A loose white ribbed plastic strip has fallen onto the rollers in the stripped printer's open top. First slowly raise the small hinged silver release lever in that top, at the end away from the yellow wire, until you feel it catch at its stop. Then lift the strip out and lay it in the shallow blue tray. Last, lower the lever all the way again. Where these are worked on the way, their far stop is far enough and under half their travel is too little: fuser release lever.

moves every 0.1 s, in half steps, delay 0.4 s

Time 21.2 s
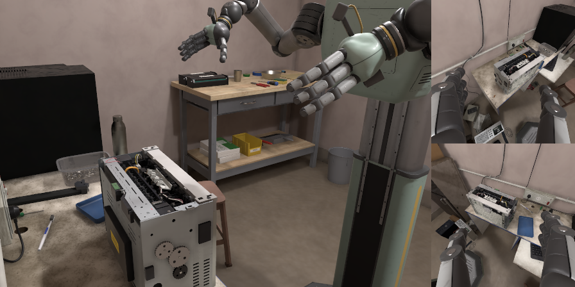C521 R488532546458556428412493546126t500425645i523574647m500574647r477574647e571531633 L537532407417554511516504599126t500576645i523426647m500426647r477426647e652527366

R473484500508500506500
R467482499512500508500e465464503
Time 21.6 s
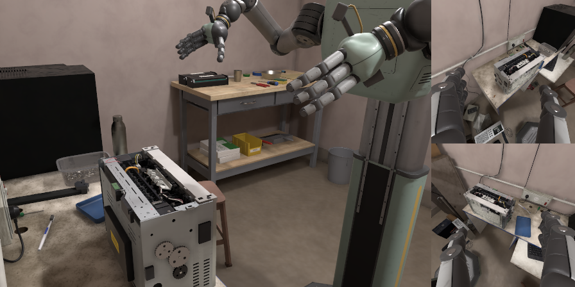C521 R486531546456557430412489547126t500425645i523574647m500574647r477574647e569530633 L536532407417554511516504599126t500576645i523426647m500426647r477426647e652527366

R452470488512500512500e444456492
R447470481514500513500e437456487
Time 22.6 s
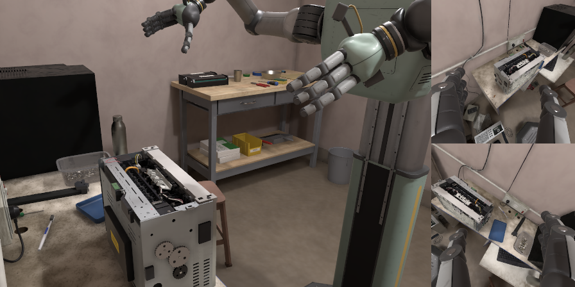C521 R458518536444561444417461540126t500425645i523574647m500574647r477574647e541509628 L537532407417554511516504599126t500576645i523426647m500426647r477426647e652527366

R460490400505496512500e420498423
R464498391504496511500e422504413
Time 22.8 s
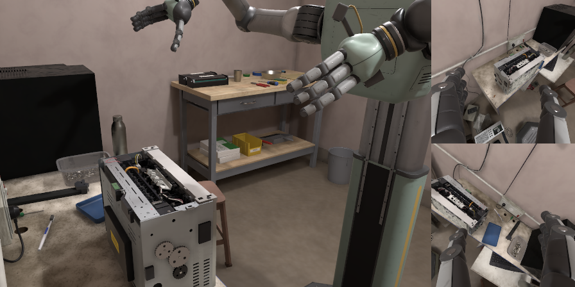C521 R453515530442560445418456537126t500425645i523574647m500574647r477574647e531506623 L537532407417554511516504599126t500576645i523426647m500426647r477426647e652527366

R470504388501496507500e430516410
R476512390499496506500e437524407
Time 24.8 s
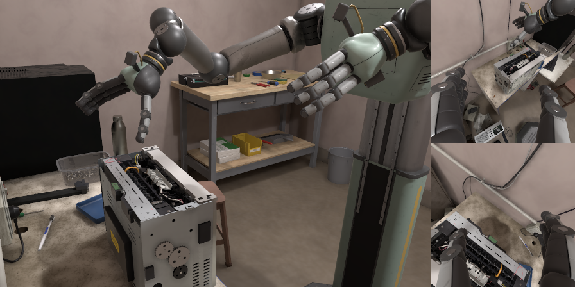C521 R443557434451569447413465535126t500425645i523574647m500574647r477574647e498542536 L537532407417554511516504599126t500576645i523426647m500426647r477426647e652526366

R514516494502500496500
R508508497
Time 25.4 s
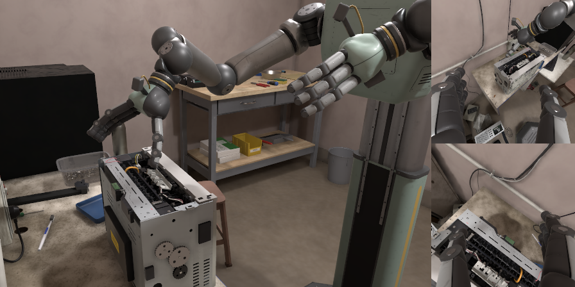C521 R450568428456574449411471535126t500425645i523574647m500574647r477574647e503549528 L537532407417554511516504599126t500576645i523426647m500426647r477426647e652526366

hold
hold
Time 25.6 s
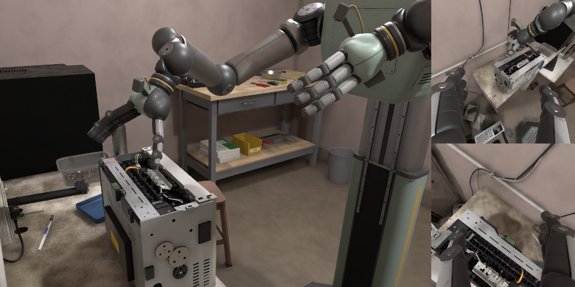C521 R450568428456574449411471535126t500425645i523574647m500574647r477574647e504549527 L537532407417554511516504599126t500576645i523426647m500426647r477426647e652526366

R502496505
R504494506
R502496505
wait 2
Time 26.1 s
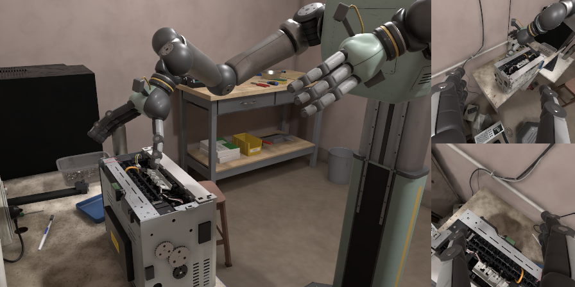C521 R450568428456574449411471535126t500425645i523574647m500574647r477574647e504550528 L537532407417554511516504599126t500576645i523426647m500426647r477426647e652526366

R503500504 L482504500496500498500
R503502504 L460514496495500496500e444504497
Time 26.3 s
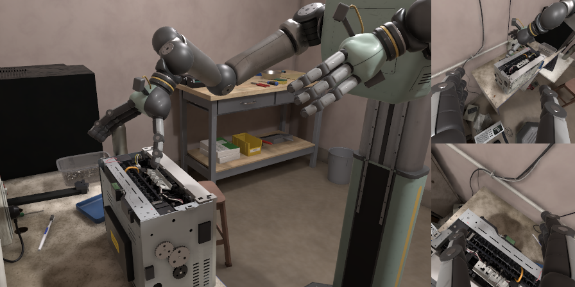C521 R451568428456574449411471535126t500425645i523574647m500574647r477574647e504549528 L537532407417554511516504599126t500576645i523426647m500426647r477426647e652526366

R500506504 L435524492493500492500e427488495
R500508504 L419530489490500488500e416480494
R500508504 L410534489488500488500e407478499
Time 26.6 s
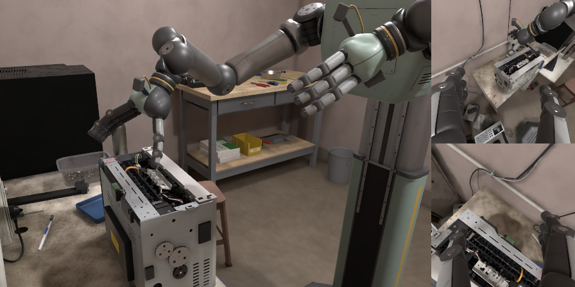C521 R450568428456574449411471535126t500425645i523574647m500574647r477574647e504549528 L537532407417554511516504599126t500576645i523426647m500426647r477426647e652526366

R502508505 L412536488487498489500e411476505
R503506504 L420534490489498490500e420478508
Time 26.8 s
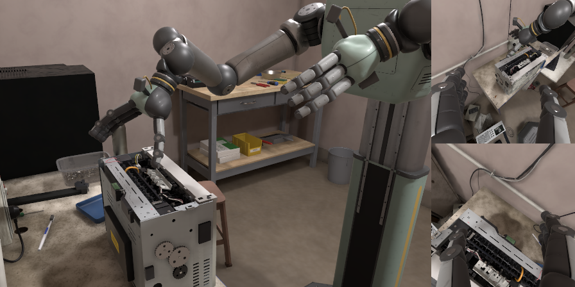C521 R451568428456574449411471535126t500425645i523574647m500574647r477574647e504550528 L533534406418556511516506598126t500576645i523426647m500426647r477426647e647527366

R503506504 L430532493491500491500e437472507
R503506504 L432534493491500491500e444440506
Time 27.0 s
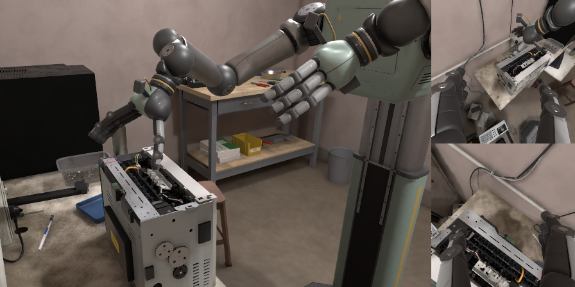C521 R451569429456574449411471535126t500425645i523574647m500574647r477574647e504550528 L524537405420559509517508598126t500576645i523426647m500426647r477426647e638525365

R503504504 L430536493489498490500e439414510
R503506504 L427540491489498490500e432414520
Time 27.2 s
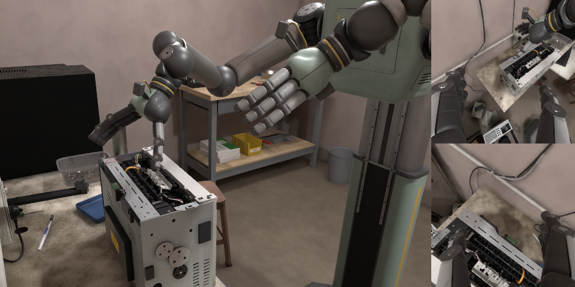C521 R450570429456574449411471535126t500425645i523574647m500574647r477574647e504551529 L514542403423563506517512598126t500576645i523426647m500426647r477426647e629522366

R501508503 L424548492489500490500e425426530
R501508503 L424554492489500490500e416448539
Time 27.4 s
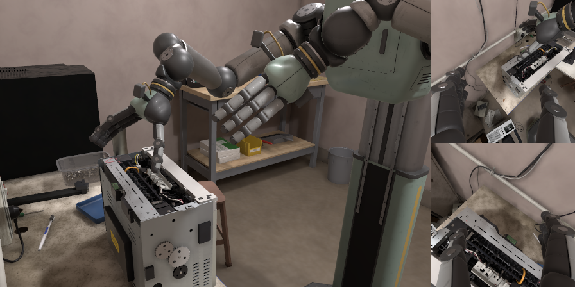C521 R450571429456574449411471535126t500425645i523574647m500574647r477574647e504551529 L506546403425566504518515597126t500576645i523426647m500426647r477426647e622519367

R502506501 L429558494489500490500e413464546
R502506501 L443560499489500490500e421476548
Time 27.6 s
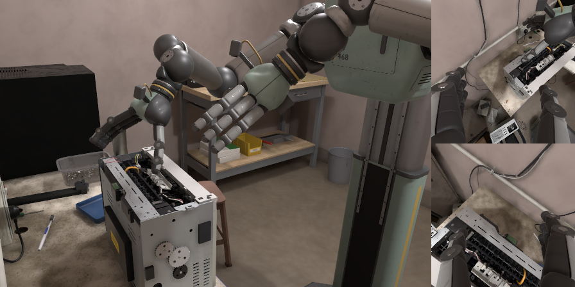C521 R451572429456574449411471535126t500425645i523574647m500574647r477574647e504552530 L498550402428569501518518597126t500576645i523426647m500426647r477426647e615510368

R503506499 L460552500492500494500e439494539
L476540504e458504526
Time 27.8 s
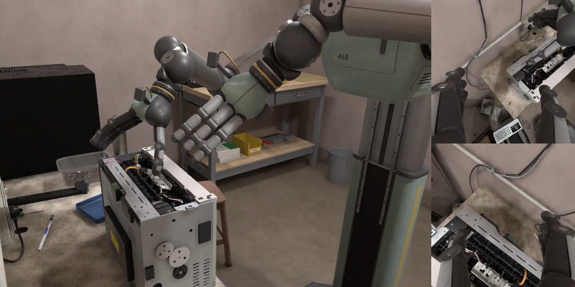C521 R451573429456574449411471535126t500425645i523574647m500574647r477574647e505552530 L492554401430571498518520596126t500576645i523426647m500426647r477426647e608502371

R504500500 L489526504498500499500e474508516
L496514503
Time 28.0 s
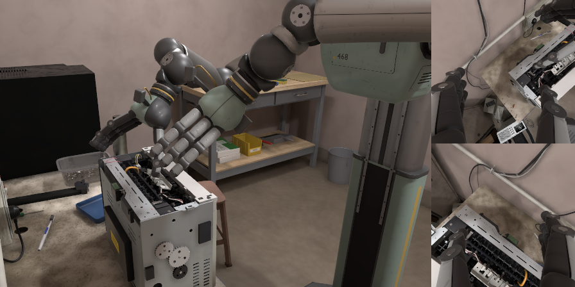C521 R450574429456574449411471535126t500425645i523574647m500574647r477574647e505553530 L482562400434575495520524595126t500576645i523426647m500426647r477426647e599497376

hold
hold
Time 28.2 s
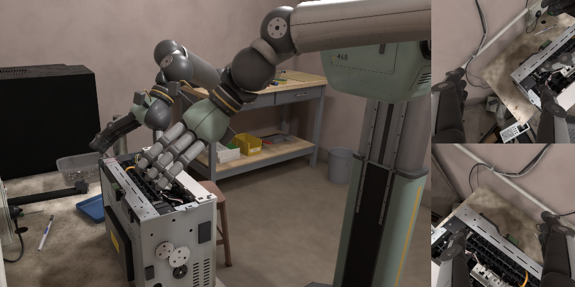C521 R450575429456574449411471535126t500425645i523574647m500574647r477574647e505553531 L477569399436576492521527594126t500576645i523426647m500426647r477426647e593496380

hold
R504498502
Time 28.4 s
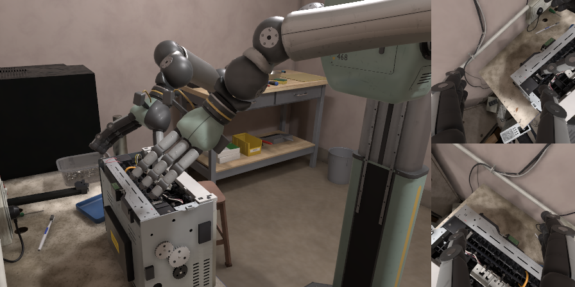C521 R450575429456574449411471535126t500425645i523574647m500574647r477574647e505553531 L475572400436577492521527594126t500576645i523426647m500426647r477426647e590496382

hold
R504498500 L505498504
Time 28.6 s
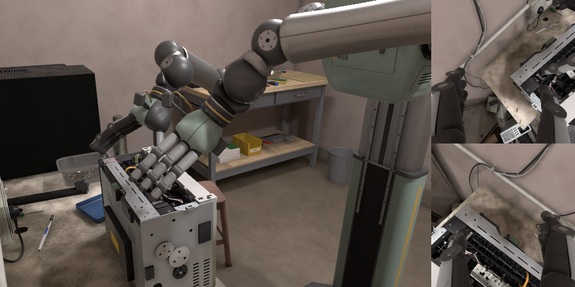C521 R450575429456574449411471535126t500425645i523574647m500574647r477574647e505553531 L475573399436577491521528594126t500576645i523426647m500426647r477426647e590497382

R504498500
L504496502
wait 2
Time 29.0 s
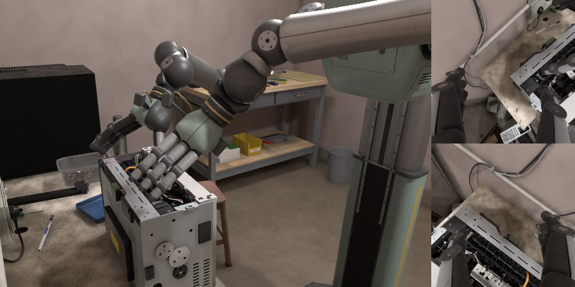C521 R450576429456574449411471535126t500425645i523574647m500574647r477574647e505553531 L475573400436577491521528594126t500576645i523426647m500426647r477426647e590497382

R515518510 L517526515500498500500e496496505
R528538520501500498500 L532552529e496494505
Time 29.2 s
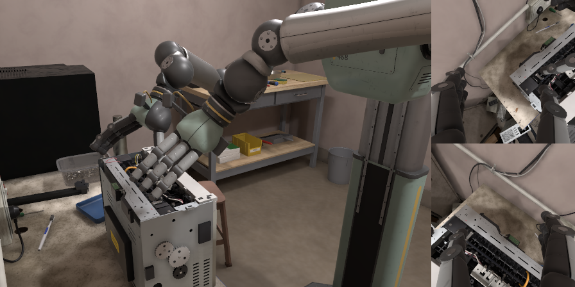C521 R451576428456574449411471535126t500425645i523574647m500574647r477574647e505553531 L475573400436577492521528594126t500576645i523426647m500426647r477426647e590497382

R532546525 L538560536502498501500e496500503
R530544521 L534560535e495512502
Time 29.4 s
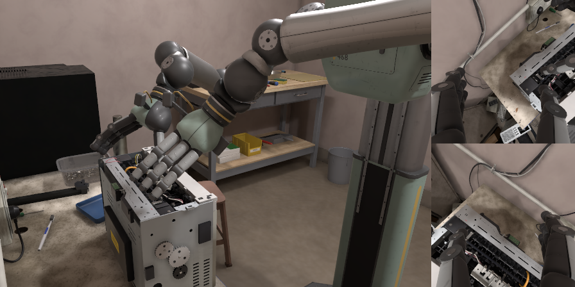C521 R451576428456574449411471535126t500425645i523574647m500574647r477574647e505553531 L475573400436577491521528594126t500576645i523426647m500426647r477426647e590496382

R516540512 L521554521e493528501
R504532502 L507544508e489528504
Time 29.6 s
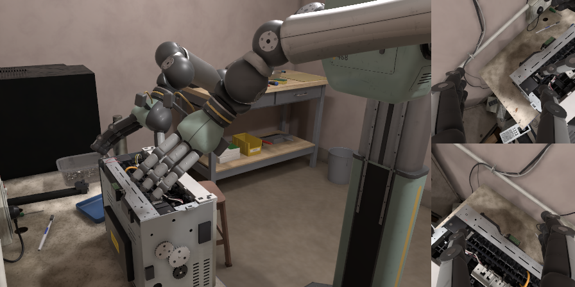C521 R452577429456574449411471535126t500425645i523574647m500574647r477574647e506555532 L476575401437577491520527594126t500576645i523426647m500426647r477426647e590496382

R499520497 L502528501e492522503
R500512500 L504518502e494512504
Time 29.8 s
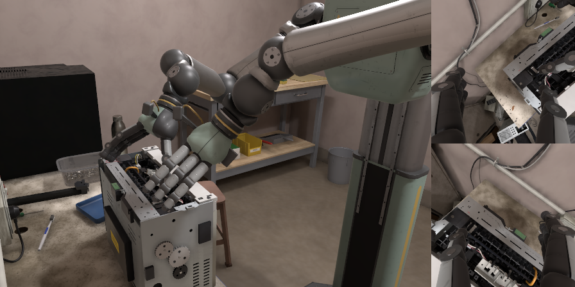C521 R454581431457575450411472535126t500425645i523574647m500574647r477574647e507558535 L479580403437577491520527594126t500576645i523426647m500426647r477426647e590495382

L505504503e497508501
Le497506501
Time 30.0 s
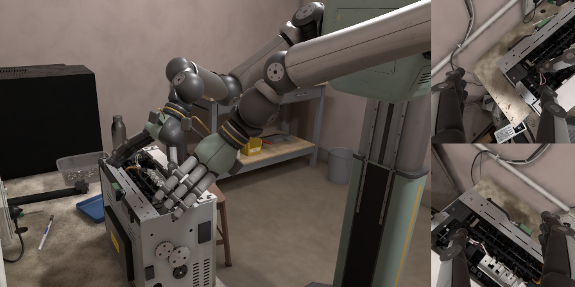C521 R457587433457575450411472535126t500425645i523574647m500574647r477574647e509561538 L483588407437577491519527594126t500576645i523426647m500426647r477426647e589498382

hold
hold
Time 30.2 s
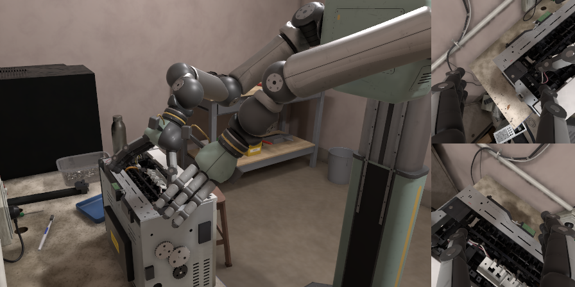C521 R457589433457575449411472535126t500425645i523574647m500574647r477574647e509561539 L483591407436577491519527594126t500576645i523426647m500426647r477426647e589500382

hold
hold
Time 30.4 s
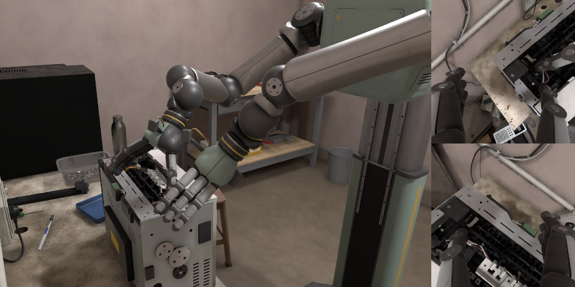C521 R456591433457575450410472535126t500425645i523574647m500574647r477574647e509562539 L483592407436577491519527594126t500576645i523426647m500426647r477426647e589500382

hold
hold
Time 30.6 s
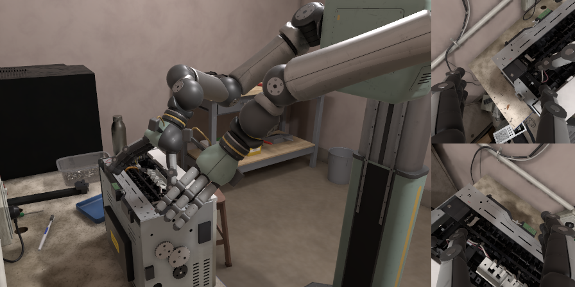C521 R457590433457575449411472535126t500425645i523574647m500574647r477574647e509562539 L483592408436577491519527594126t500576645i523426647m500426647r477426647e589500382

R503496499
hold
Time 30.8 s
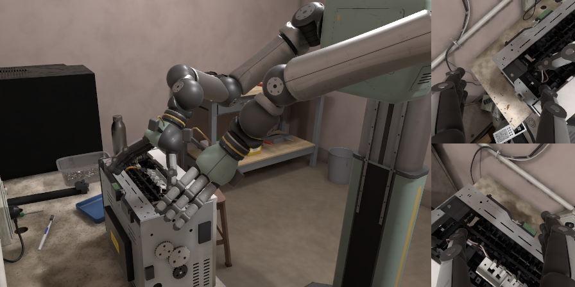C521 R456590433457575450411472535126t500425645i523574647m500574647r477574647e509562539 L483592407436577491519527594126t500576645i523426647m500426647r477426647e589500382

R502498501
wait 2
R496500500497498501500 L504500502499500502500
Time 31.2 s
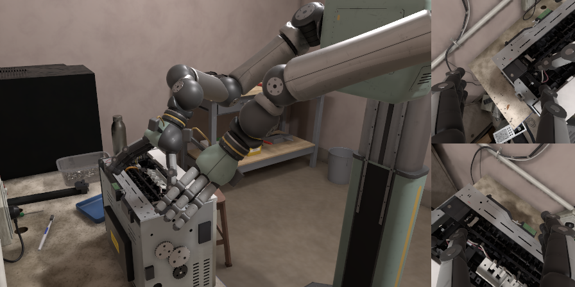C521 R456590432457575449411472535126t500425645i523574647m500574647r477574647e509562539 L483592407436577491519527594126t500576645i523426647m500426647r477426647e589500382

R489500499 L505502503497500501500
R487502498 L507502504
R491500496 L507504504
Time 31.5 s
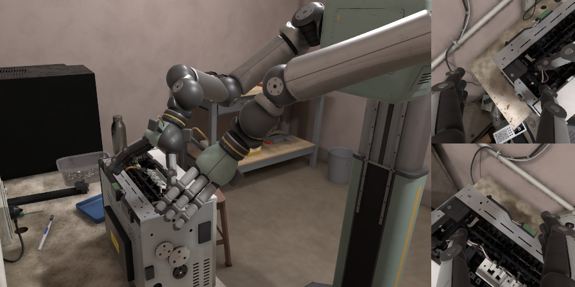C521 R456590432457575449411472535126t500425645i523574647m500574647r477574647e509562539 L483592407436577491519527594126t500576645i523426647m500426647r477426647e589500382

R491500496 L509504504
R489500495 L511506505
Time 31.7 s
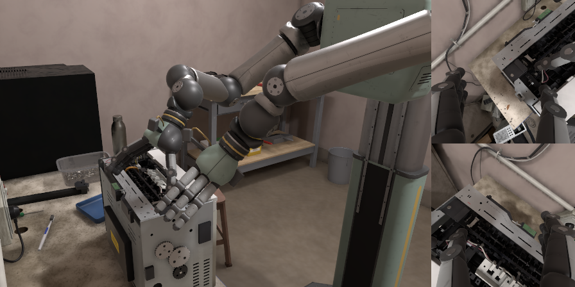C521 R456590432457574449410472535126t500425645i523574647m500574647r477574647e509562539 L483592407436576491519527594126t500576645i523426647m500426647r477426647e589501382

R487498491 L513508506
R487496491t500505503 L513510506t500503499
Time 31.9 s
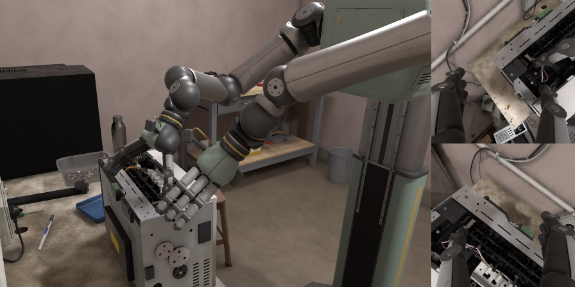C521 R454591432457574448410472534126t500424645i523574647m500574647r477574647e509561539 L483593408436576491519528594126t500576645i523426647m500426647r477426647e589501382

R485494490t500508504 L513510504
R486492488t500511505 L515512505t500506497
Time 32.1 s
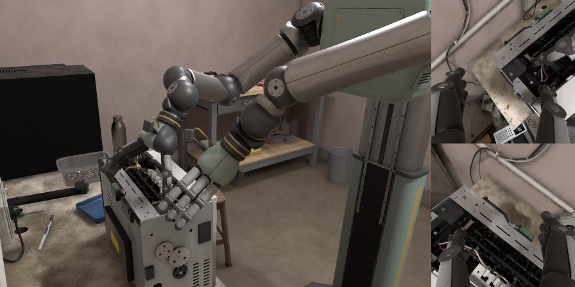C521 R453591432458574448410472534126t500422644i523574647m500574647r477574647e509561539 L484593408436576490518528594126t500574646i523426647m500426647r477426647e589501382

R486490488t500515507 L515512505t500508496
R486486487t500518508 L515514505t500509496
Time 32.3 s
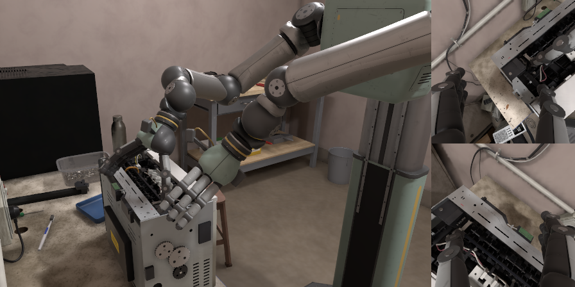C521 R452591432458575448410473533126t500419642i523574647m500574647r477574647e508560538 L484593408436576490518527595126t500572646i523426647m500426647r477426647e589501382

R485484486t500521509 Lt500512495
R483482485t500523510 Lt500513494
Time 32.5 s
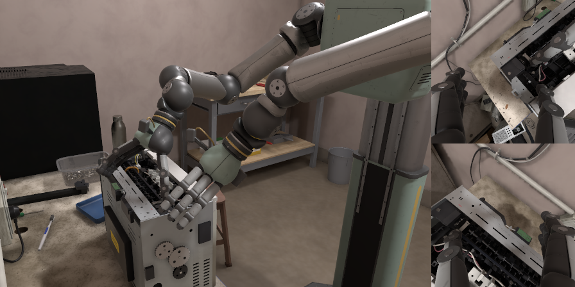C521 R451591431459575448409472532126t500415640i523574647m500574647r477574647e508559537 L484593409436576490517527595126t500571647i523426647m500426647r477426647e589501382

R483480485t500526511 L513512504t500514494
R483478485t500529512 L512512503t500514493
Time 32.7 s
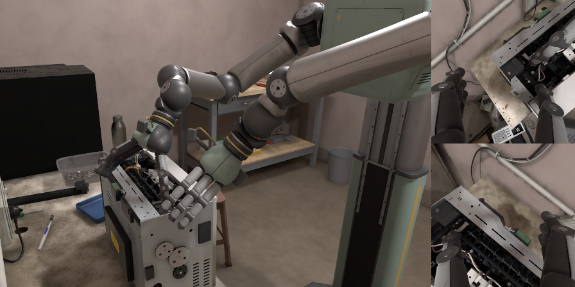C521 R450591431460575448409472531126t500413639i523574647m500574647r477574647e507559537 L485593409435576490517527595125t500569647i523426647m500426647r477426647e589501382

R485482486t500532512 L510510503t500515493
R489496490t500532511 L508508502t500515493
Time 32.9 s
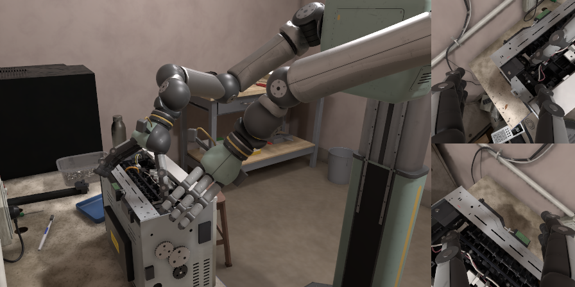C521 R450591431460576448409472529126t500413639i523574647m500574647r477574647e507558536 L485593409435575490516527595126t500570647i523426647m500426647r477426647e590501382

R492500494t500529509 L504504502t500515493
R494502499 L504502502t500513493
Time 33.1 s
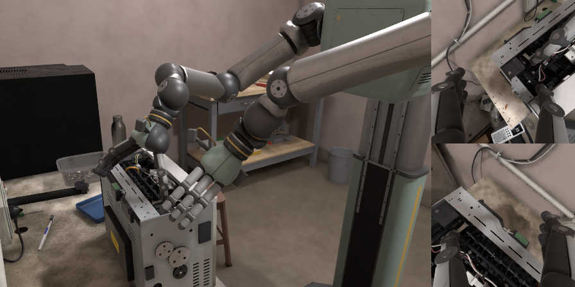C521 R450589430461575448408472529126t500412639i523574647m500574647r477574647e507557535 L485593409435575490516527595126t500570647i523426647m500426647r477426647e589501382

R494500499 L501500503
R493498501 L501498503
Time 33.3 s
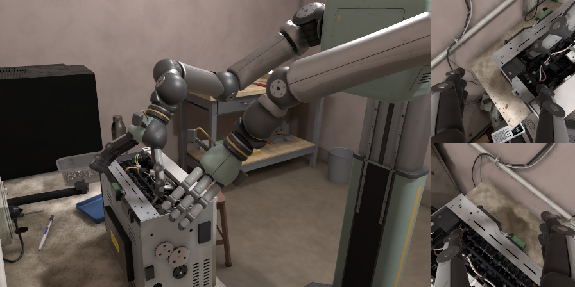C521 R449586429461575447408474530126t500419642i523574647m500574647r477574647e506556534 L484593408435575489516527595126t500572646i523426647m500426647r477426647e589501382

R493498501t500521506 L501498503t500508495
Rt500520506
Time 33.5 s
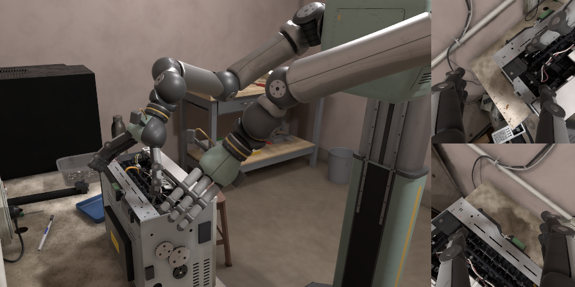C521 R449586428461575447408475531126t500426645i523574647m500574647r477574647e506556533 L484593408436576489516527595126t500577645i523426647m500426647r477426647e589501382

Lt500505497
Rt500518505 Lt500504498
